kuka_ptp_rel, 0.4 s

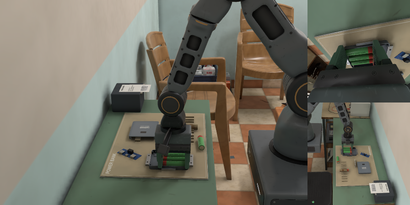R joints 7 28 131 0 20 -96, 389 -37 31, 0 0 -100, 100 -1 0, 64. Torso joints 521. Base. Camera 332 907 620, 10 -91 -40, -99 -10 -4

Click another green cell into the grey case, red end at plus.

PTP_REL {A1 -0.06, A2 0.03, A3 -0.08, A4 -0.25, A5 0.22, A6 0.28}
GRIP(78.7)
